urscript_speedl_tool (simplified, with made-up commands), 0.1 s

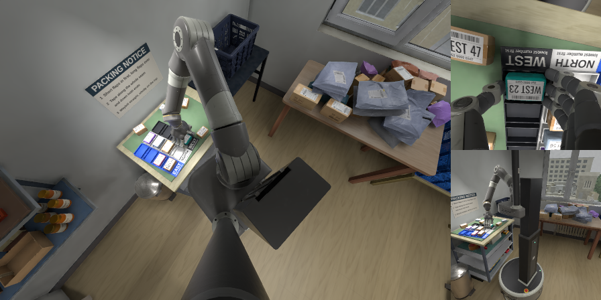R -272 930 444, 1 100 -2, -44 -1 -90, 71, tips 0 -49 176, 30 43 178, 0 45 178, -30 44 178. Base. Camera 984, 0 93 36, 100 0 0

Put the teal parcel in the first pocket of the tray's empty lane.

speedl(in_tool([0.000, 0.000, 0.000, 0.00, 0.00, 0.00]), a=5)
rq_move(129)
set_thumb([0.000, -0.013, 0.001])
set_index([0.000, 0.016, 0.000])
set_middle([0.000, 0.016, 0.000])
set_ring([0.000, 0.016, 0.000])
set_base([0.000, 0.000, 0.00])
